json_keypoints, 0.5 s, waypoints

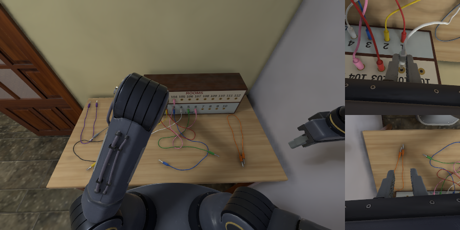R 239 -391 382, 11 1 -99, -10 99 0, 29. L 582 83 168, 50 1 -87, -3 100 0, 12. Base. Head 0 52. Camera 47 -2 773, 61 0 -79, 0 -100 0
{"right": {"points": [226.2, -392.4, 501.4, 241.5, -415.5, 382.1, 236.6, -367.0, 382.1]}, "left": {"points": [522.5, 81.0, 271.4, 582.0, 98.8, 167.5, 582.9, 66.3, 167.5]}, "base": [0.0, 0.0, 0.000], "head": [0.001, 0.909]}

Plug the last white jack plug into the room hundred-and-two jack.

{"right": {"points": [226.4, -392.0, 501.5, 241.7, -415.2, 382.2, 236.8, -366.8, 382.1]}, "left": {"points": [536.1, 81.5, 271.0, 595.8, 93.3, 167.1, 596.4, 72.9, 167.1]}, "base": [-0.1, 0.0, 0.000]}
